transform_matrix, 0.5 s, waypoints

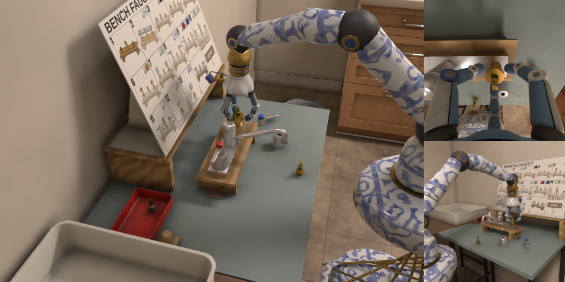R 583 -149 113, 0 1 -100, -62 -78 -1, 42, tips 0 -29 146, 25 15 146, -26 15 146. Base. Camera 463 954 871, 14 -78 -61, -99 -17 -2
matrix: 0.783 -0.622 0.000 0.583 -0.622 -0.783 0.014 -0.149 -0.009 -0.011 -1.000 0.113; gripper: 0.042; thumb: 0.000 -0.029 0.146; index: 0.025 0.015 0.146; middle: -0.026 0.015 0.146
base: 0.000 0.000 0.000

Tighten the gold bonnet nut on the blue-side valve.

matrix: 0.909 0.417 -0.003 0.583 0.417 -0.909 0.012 -0.150 0.002 -0.013 -1.000 0.113; gripper: 0.043; index: 0.025 0.014 0.146; middle: -0.025 0.014 0.146
